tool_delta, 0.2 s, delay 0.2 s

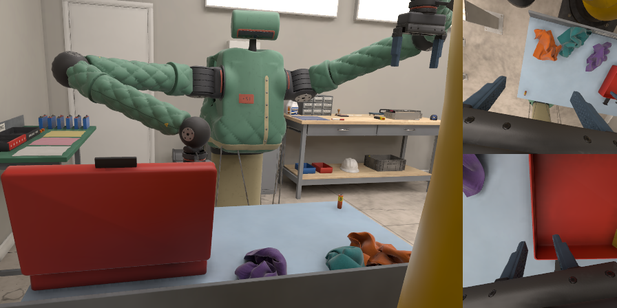R -96 370 955, 0 100 0, -91 0 -42, 44. L 486 -49 949, 0 100 0, -97 0 -22, 110. Base. Camera 504, 1 22 97, 100 -4 0

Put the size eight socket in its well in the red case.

R489401500501500493500 L500500500 B500500500
